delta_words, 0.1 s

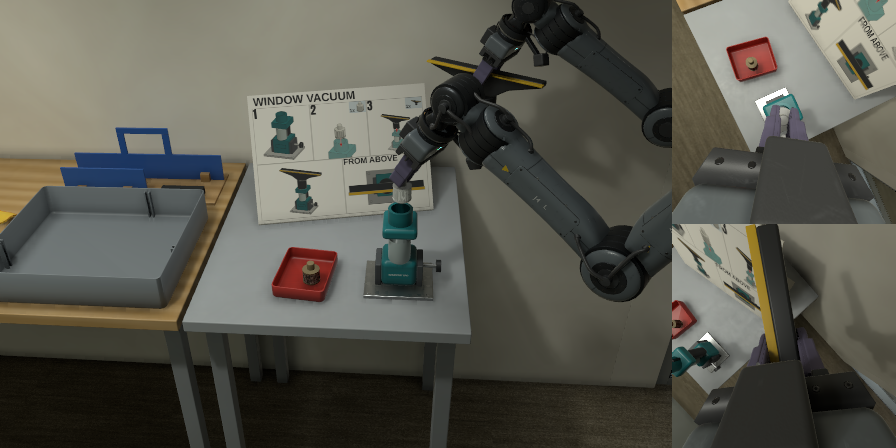R 300 564 1405, -36 89 28, 62 0 78, 38. L 103 623 1097, -39 86 33, 64 0 77, 14. Camera 878, -2 55 83, 100 3 0

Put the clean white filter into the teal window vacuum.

R near 1 tipaway 0 close 10 L left 2 down 16 away 4 tipaway 0 close 12
